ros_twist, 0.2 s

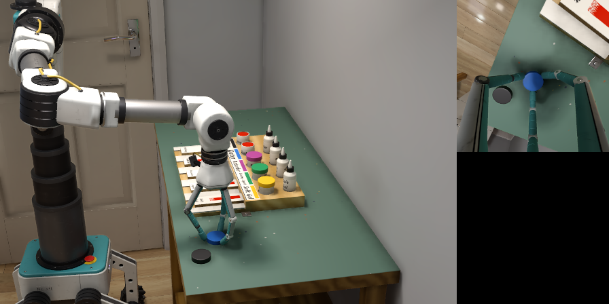R 491 -612 13, 0 0 -100, 100 8 0, 41, tips 0 -26 198, 24 13 199, -23 13 199. Base. Camera 410 -1889 842, 8 90 -43, 100 -9 -1

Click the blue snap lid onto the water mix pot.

twist: {linear: {x: 0.027, y: 0.080, z: 0.099}, angular: {x: 0.00, y: 0.00, z: 0.00}}
gripper: {position: 0.026}
thumb: {thumb_x: 0.000, thumb_y: 0.000, thumb_z: 0.000}
index: {index_x: 0.000, index_y: 0.000, index_z: 0.000}
middle: {middle_x: 0.000, middle_y: 0.000, middle_z: 0.000}
cmd_vel: {linear: {x: 0.000, y: 0.000}, angular: {z: 0.00}}
